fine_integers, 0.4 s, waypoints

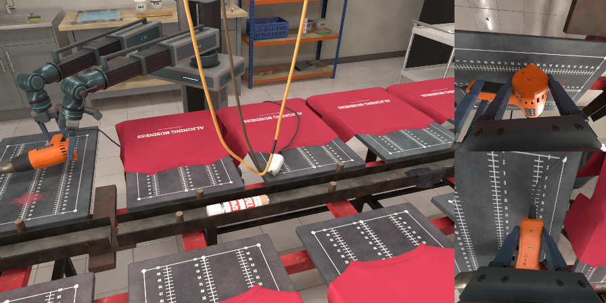R 742 -60 78, -6 8 -99, -69 72 10, 46. L 785 62 89, 25 -19 -95, 59 81 -1, 68. Camera 1366 1064 741, -72 -43 -55, -50 87 -2
74247,-6024,7777,11642,-28834,-1581,4601,78542,6201,8862,8704,26984,-1519,6780

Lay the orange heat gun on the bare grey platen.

74136,-6156,3001,11602,-28782,-1572,3632,78741,6300,4082,8679,26983,-1501,5794
